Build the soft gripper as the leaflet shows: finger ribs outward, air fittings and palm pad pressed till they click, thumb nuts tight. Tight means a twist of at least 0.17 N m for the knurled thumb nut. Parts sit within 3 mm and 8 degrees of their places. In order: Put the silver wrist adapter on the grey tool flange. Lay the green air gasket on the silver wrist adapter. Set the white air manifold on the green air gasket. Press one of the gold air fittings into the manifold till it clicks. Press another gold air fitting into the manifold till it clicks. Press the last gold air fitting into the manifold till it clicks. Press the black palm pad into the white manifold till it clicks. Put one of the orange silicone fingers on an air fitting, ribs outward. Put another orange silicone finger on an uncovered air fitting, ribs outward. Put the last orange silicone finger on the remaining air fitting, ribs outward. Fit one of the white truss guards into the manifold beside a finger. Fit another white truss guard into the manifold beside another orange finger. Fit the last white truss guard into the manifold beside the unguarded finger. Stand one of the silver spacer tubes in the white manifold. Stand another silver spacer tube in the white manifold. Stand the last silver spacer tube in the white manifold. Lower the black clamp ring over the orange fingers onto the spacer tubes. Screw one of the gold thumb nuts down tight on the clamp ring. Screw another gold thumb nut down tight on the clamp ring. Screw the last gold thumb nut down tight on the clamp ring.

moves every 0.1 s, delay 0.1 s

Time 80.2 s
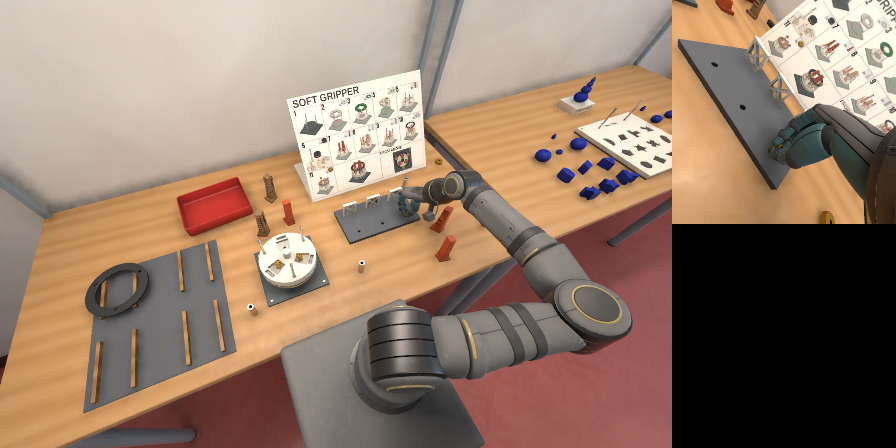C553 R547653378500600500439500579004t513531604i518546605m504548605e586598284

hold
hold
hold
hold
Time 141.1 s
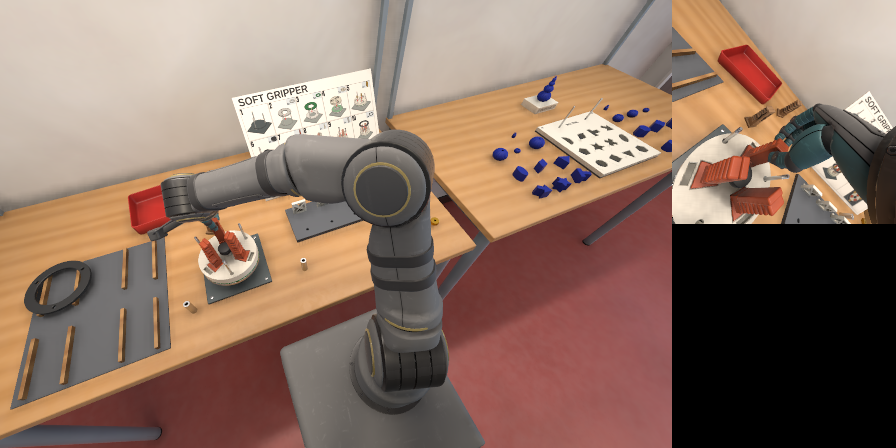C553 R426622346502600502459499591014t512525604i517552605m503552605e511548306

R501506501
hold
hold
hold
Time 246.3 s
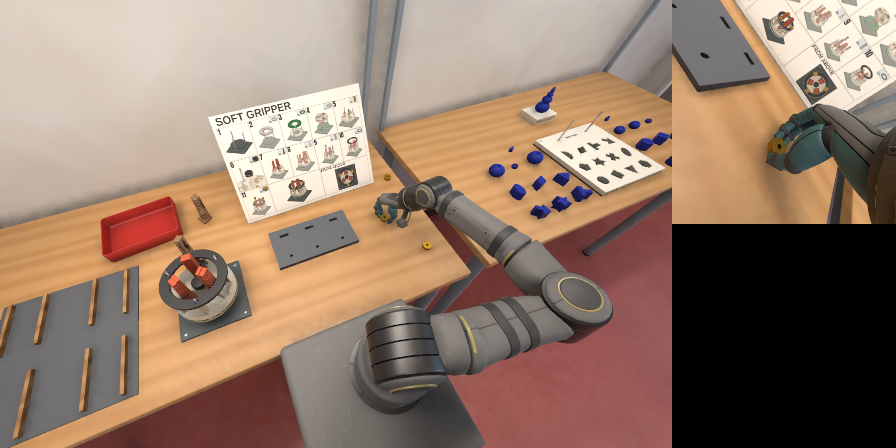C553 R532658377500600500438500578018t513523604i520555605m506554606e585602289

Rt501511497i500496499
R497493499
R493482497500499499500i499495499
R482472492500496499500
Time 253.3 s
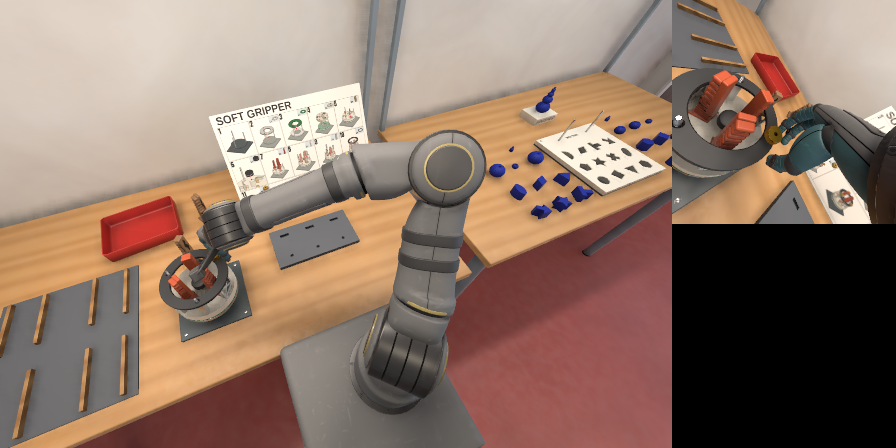C553 R433627330500600500426500567026t512521604i520562605m506558606e529558320

R479500498i500497500m500502500e479502504
R481500486i500500501e478499500
R481499482t502500500i500502500
R495499475t507501500
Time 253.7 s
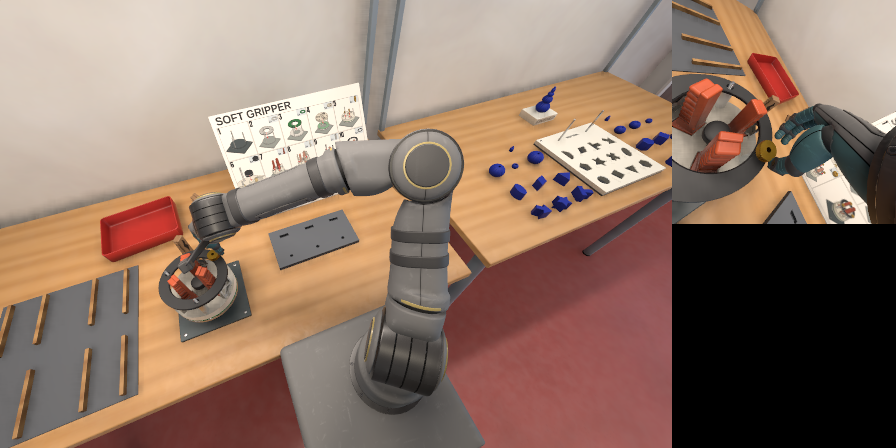C553 R428627331500600500426500567026t506519604i520557605m506559606e524558321

R512499470t513506501
R521500483t514511500
R522500503t504505500
R522500515t499501500m499496499
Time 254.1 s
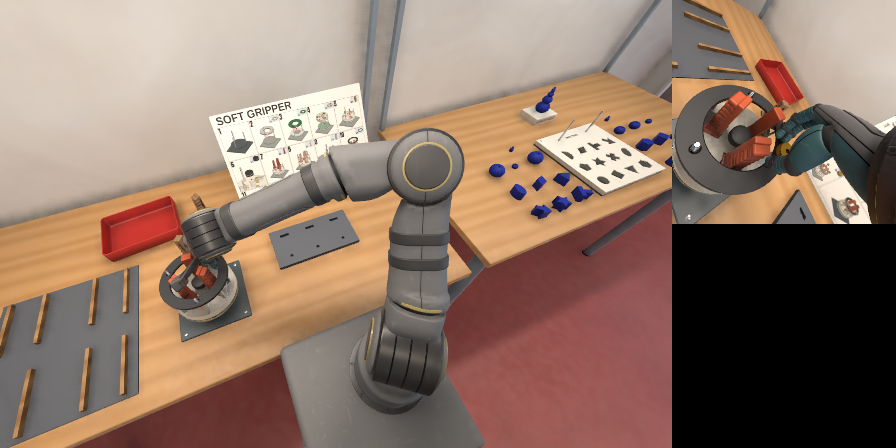C553 R429627324500600500426499567028t514520605i520558605m507563606e525556319

R522501519t497499500m498491498e522506503
R508501524i499496500m498490498e507508507
R488501528i498490499m499493498e488510512
R478500516i498489499m500499500
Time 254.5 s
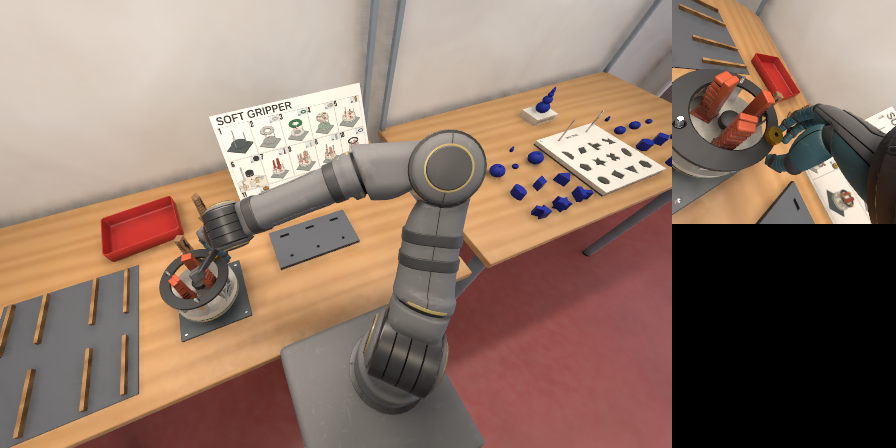C553 R434627329499600500426500567029t513521604i521566606m505559605e531557319

R479500498i500497500
R481500486i500501500m500502501
R481499482
R495499476t507502500m500501500
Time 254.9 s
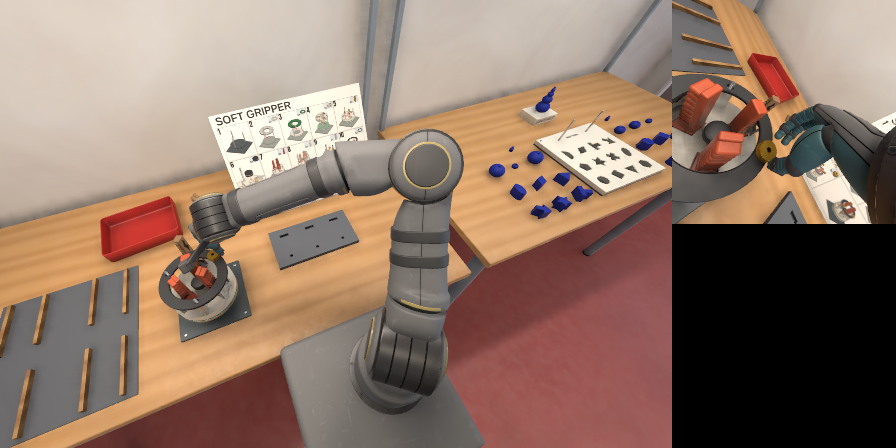C553 R427627331500600500426500567029t505516604i520557605m505558605e522558321

R512499471t511508500e509492490
R522500484t511512499
R522500503t503504500
R522500515t499500500
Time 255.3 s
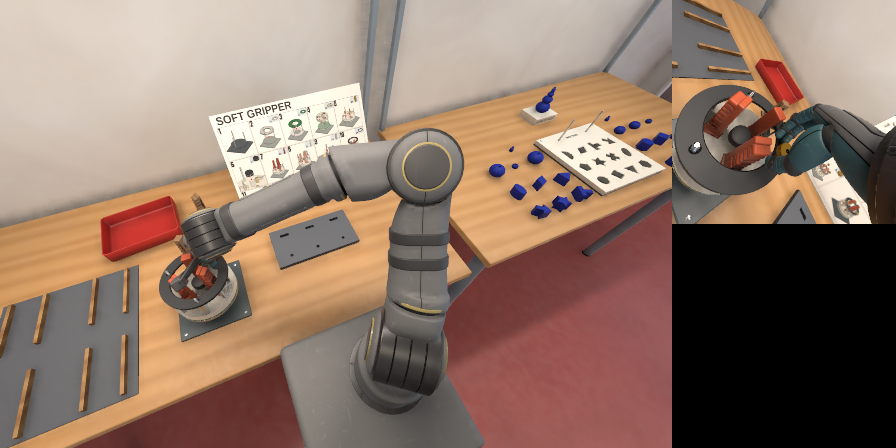C553 R429627324499600500426499567028t515521604i520558605m506565606e526556319

R522501518m499490498
R508501524m499490498
R488501528i498490499m499493498
R478500516i499489499m500499500
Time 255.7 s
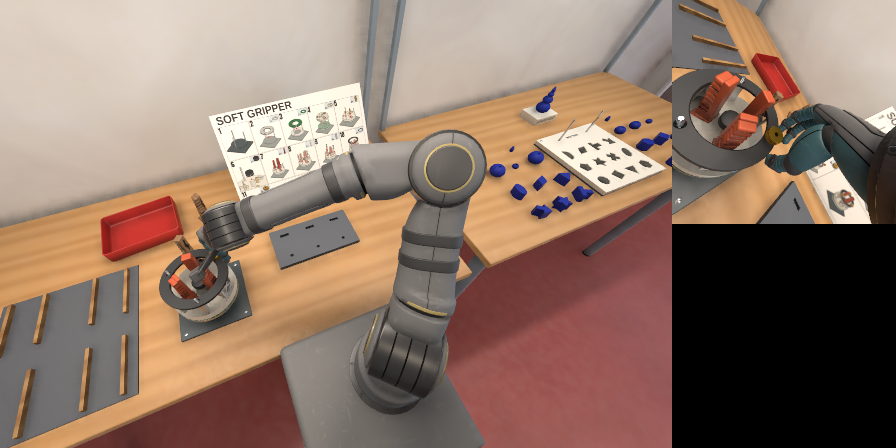C553 R434627329499600500426500567029t513520604i521566606m505558605e531557319

R479500498i500497500m500502501e478502505
R481499486i500501500e479500501
R481499482
R495499476m500501500
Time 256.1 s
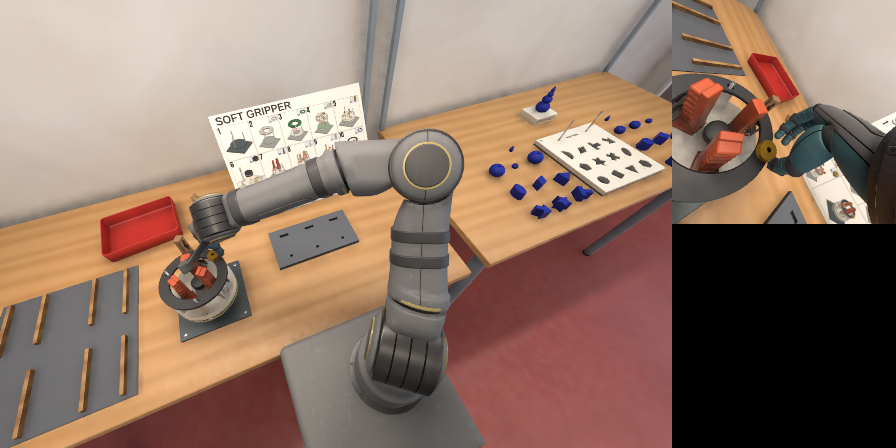C553 R428627331500600500426500567027t507518604i520557605m505558605e524558321

R512499471t511508500
R522500485t510512500
R522500503t503504500
R522501515t499501500e522504502
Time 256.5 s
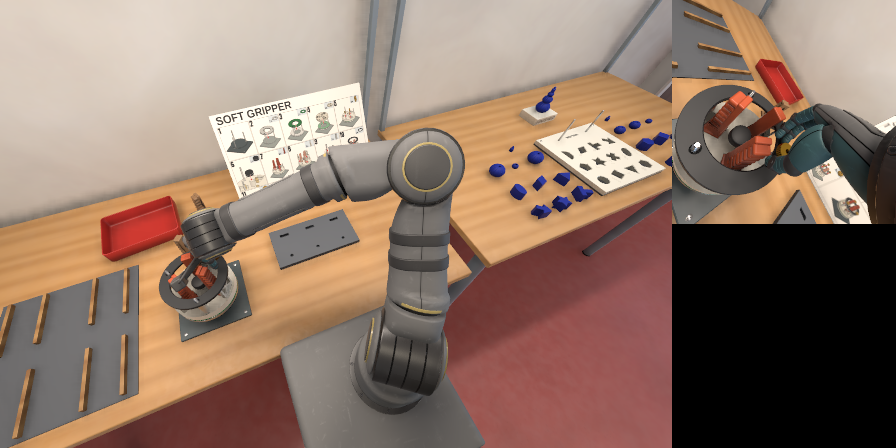C553 R429627324499600500426499567028t514520604i520559605m506563606e525556318

R522501518t497499500m499491498e522506503
R507501524m499490498e507508507
R488501528t499499500i498490499m500493498e488509511
R478500516i498489499m500499500
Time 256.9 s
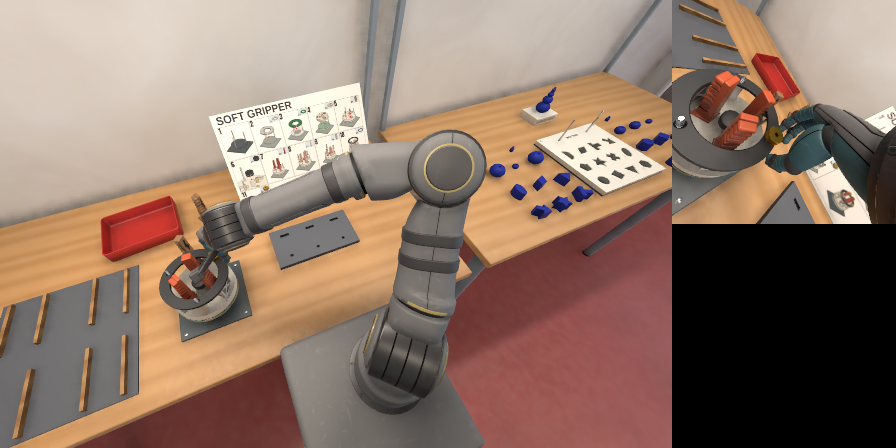C553 R434627329499600500426500567029t513521604i521566606m505559605e531557319

R479500498i500497500m500502500
R481500487
R481499482i501502500
R495499476t507502500
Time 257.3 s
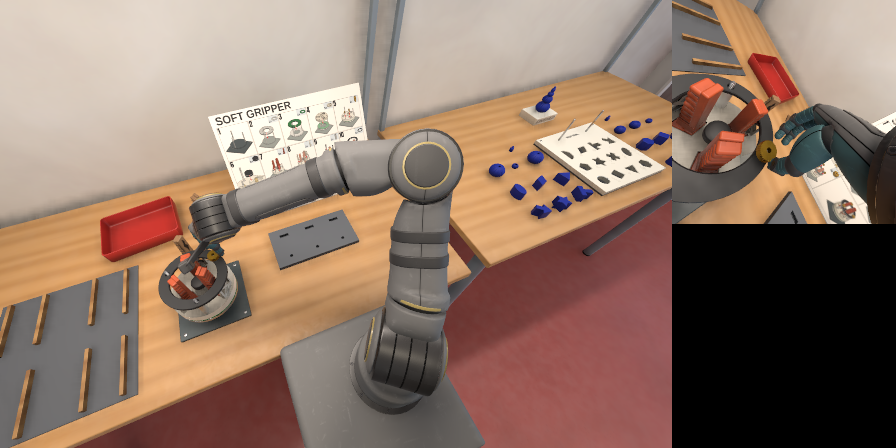C553 R427627331500600500426500567027t507518604i520557605m505558605e524558320

R513499471t512508500i500501500e509491490
R522500484t511512499e519494492
R522500503t503504500
R522501515t499500500
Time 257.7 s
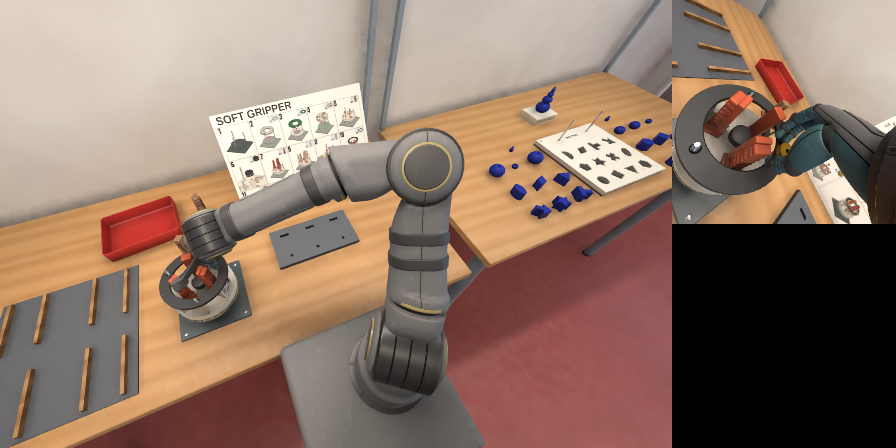C553 R429627324499600500426499567028t514520604i520558605m506563606e525556318

R522501518m499490499
R508501524t498499500m499490498
R488501528i498490499m500493499
R478500516i498489499m500499500
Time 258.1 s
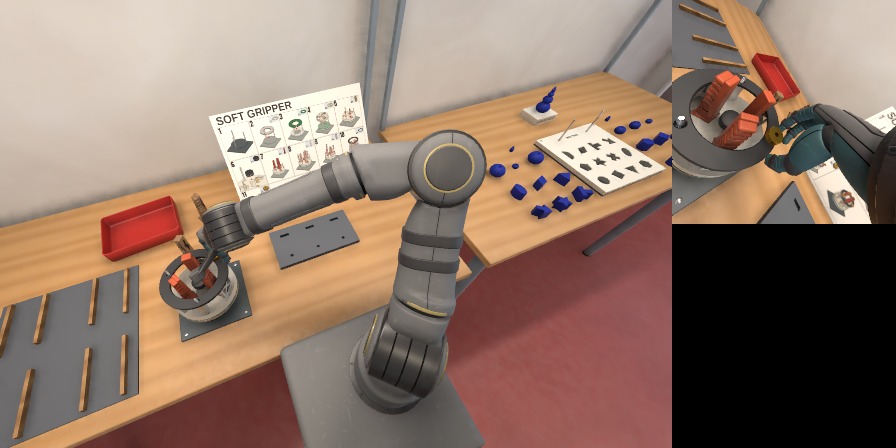C553 R433627330499600500426500567027t513520604i521563606m505557605e529557319

R479500498i499497499m500502500e479502505
R481499486i500501500
R481499482m500502500
R495499476t507503501
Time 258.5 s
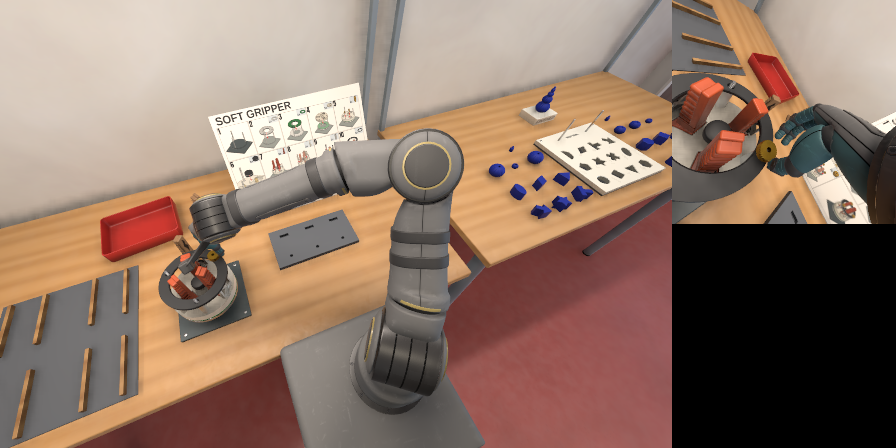C553 R428628331500600500426500567027t507518604i520557605m505558605e524558320

R512500472t511508500
R522500485t510512499
R522500503t502504499
R522500514t499500500e522505502
